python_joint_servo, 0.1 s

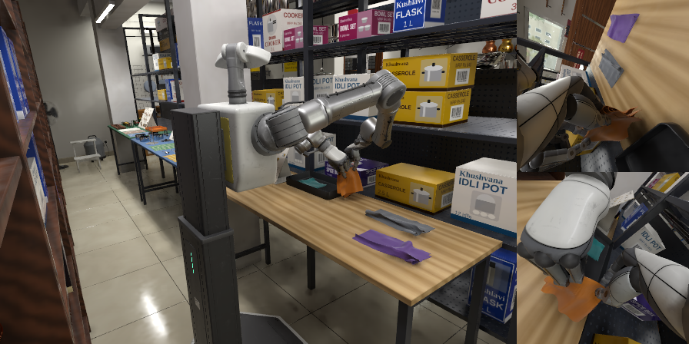R joints 103 32 -129 79 3 25 89, 677 33 149, 9 -1 -100, 6 100 0, 0, tips 18 44 133, 18 60 134, 7 48 68, -12 46 61. L joints 76 53 -95 120 33 -32 15, 606 28 131, 49 0 -87, -1 100 0, 0, tips 17 -43 136, 20 -59 137, 7 -49 67, -11 -46 60. Torso joints 733. Base. Camera -496 -1018 597, 50 82 -28, 84 -53 -6
right.servo_j([1.803, 0.561, -2.251, 1.371, 0.046, 0.432, 1.548])
right.gripper.move(0.000)
right.move_thumb(0.018, 0.044, 0.133)
right.move_index(0.018, 0.060, 0.134)
right.move_middle(0.007, 0.048, 0.068)
right.move_ring(-0.012, 0.046, 0.061)
left.servo_j([1.324, 0.919, -1.660, 2.097, 0.577, -0.561, 0.258])
left.gripper.move(0.000)
left.move_thumb(0.017, -0.043, 0.136)
left.move_index(0.020, -0.059, 0.137)
left.move_middle(0.007, -0.049, 0.067)
left.move_ring(-0.011, -0.046, 0.060)
torso.move(0.733)
base.move(0.000, 0.000, 0.000)

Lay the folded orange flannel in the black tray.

right.servo_j([1.794, 0.524, -2.244, 1.335, 0.054, 0.425, 1.550])
right.move_thumb(0.019, 0.058, 0.128)
right.move_index(0.021, 0.044, 0.128)
left.servo_j([1.306, 0.949, -1.663, 2.094, 0.561, -0.535, 0.237])
left.move_thumb(0.020, -0.068, 0.126)
left.move_index(0.021, -0.035, 0.127)
left.move_middle(0.007, -0.049, 0.068)
left.move_ring(-0.012, -0.046, 0.060)
